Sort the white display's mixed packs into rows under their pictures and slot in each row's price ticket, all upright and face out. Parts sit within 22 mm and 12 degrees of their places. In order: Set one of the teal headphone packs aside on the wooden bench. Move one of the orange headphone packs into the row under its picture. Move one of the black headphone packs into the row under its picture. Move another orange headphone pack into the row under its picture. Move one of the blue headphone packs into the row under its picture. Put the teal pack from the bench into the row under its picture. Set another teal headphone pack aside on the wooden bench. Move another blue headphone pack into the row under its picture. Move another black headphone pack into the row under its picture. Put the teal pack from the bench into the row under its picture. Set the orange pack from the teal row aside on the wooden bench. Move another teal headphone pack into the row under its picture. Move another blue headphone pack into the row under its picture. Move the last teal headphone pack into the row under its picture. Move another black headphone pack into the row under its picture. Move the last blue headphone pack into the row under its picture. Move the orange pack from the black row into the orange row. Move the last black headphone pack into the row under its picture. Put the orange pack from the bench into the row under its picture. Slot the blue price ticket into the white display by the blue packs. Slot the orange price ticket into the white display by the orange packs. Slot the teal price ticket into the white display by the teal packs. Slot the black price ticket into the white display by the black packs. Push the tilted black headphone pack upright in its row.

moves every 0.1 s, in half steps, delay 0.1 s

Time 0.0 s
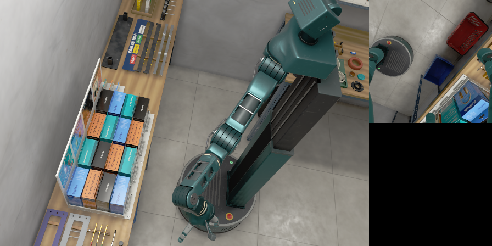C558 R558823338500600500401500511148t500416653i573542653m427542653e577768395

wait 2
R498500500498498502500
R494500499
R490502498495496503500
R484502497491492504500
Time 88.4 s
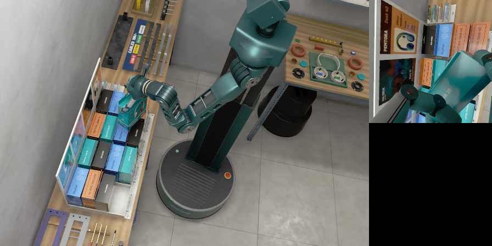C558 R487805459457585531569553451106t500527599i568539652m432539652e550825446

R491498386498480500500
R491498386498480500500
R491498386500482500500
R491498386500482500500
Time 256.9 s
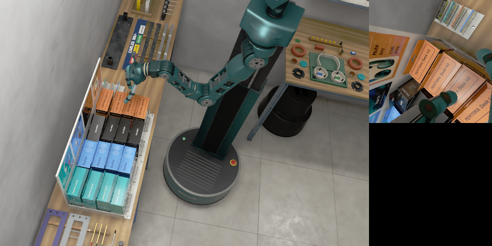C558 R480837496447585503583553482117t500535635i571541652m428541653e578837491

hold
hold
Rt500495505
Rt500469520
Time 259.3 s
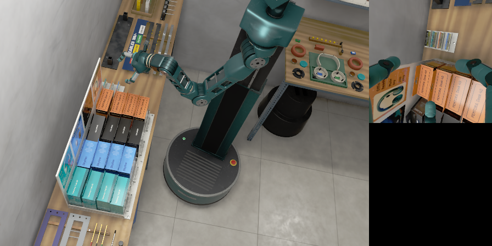C558 R486823507453585525571553454092t500441653i544525653m453527653e570833488

R525500536500536498500t500508500i489494500m510494500
R525500534500536500500t500510500i489494500m511494500
R525500534502538500500t500512500i489494500m511494500
R525500534502538500500t500512500i489494500m511493500
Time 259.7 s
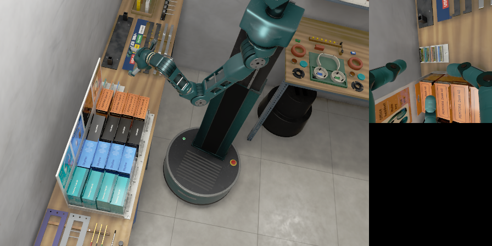C558 R492823516462585537554553435064t500452653i530517653m466519653e568832488

R523500532500536498500t500513499i489494499m512493499
R523500532500532498500t500513499i495497499m511494499
R518500524500526500500t500513500i495497500m505497500
R514500517500520500500t500512500i498499500m504498500
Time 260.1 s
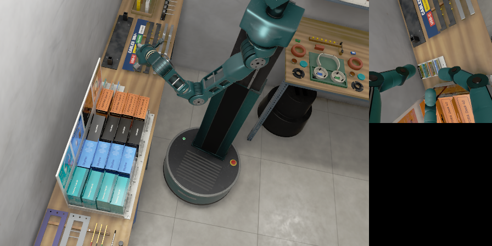C558 R498823523474585546536553423035t500468652i519511652m480512653e566831488

Rt500502499i496498499m504498499
R502500502t500508496i487493494m514492494
Rt500504500i499500500m501500500
Rt500507499i495497498m505497498
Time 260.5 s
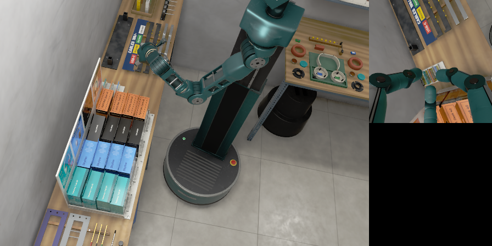C558 R500823526478585548529553420020t500477651i514508651m486508651e564830488

Rt500509497i491495495m509495495
Rt500498501i504502502m496502502
R500502500t500497502i507504503m493504503
R500512500t500495503e500514500
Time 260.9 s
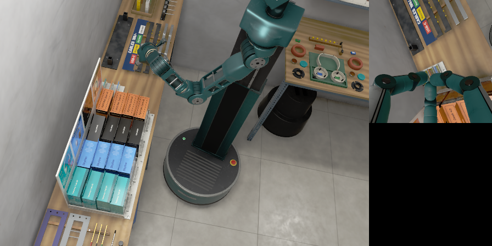C558 R500823526478585548529553420004t500486649i507504648m493504648e565830488

R502528500e500530500
R502544500e502542500
R500554500e506546499
R498552500e506546499
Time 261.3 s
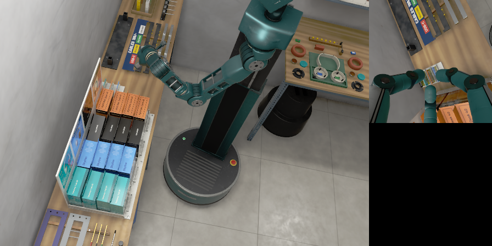C558 R500829526478585548529553420020t500481652i516509652m484509652e565835488

R500544500e500542500
R500538500e498540500
R500538500e498540500
R500538500e498540500
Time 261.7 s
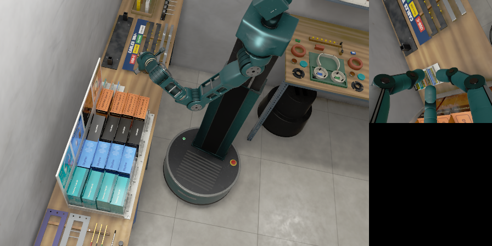C558 R500838526478585548529553420020t500481652i516509652m484509652e566845488

R500540500e500542500
R500538500e498540498
R500528500e492536499
hold
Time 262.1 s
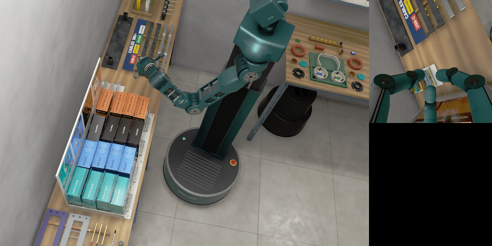C558 R500848526478585548529553420020t500481652i516509652m484509652e565853488

hold
hold
hold
hold
